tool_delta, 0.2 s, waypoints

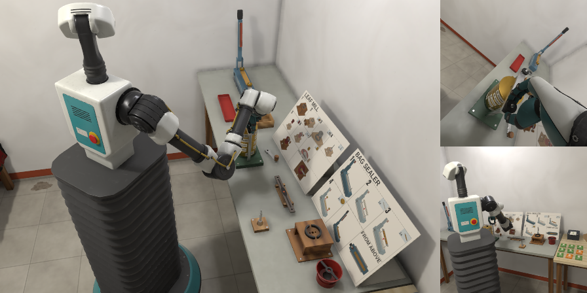R 133 996 1307, 0 100 0, -26 0 97, 26, tips 15 24 125, 24 65 126, 7 64 126, -10 40 66, -21 39 60. Base. Camera 1215, 0 65 76, 100 0 0

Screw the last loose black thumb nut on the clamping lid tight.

R500499500501500582480t504537486i498485494m499483491r500500497l500500498 B500500500
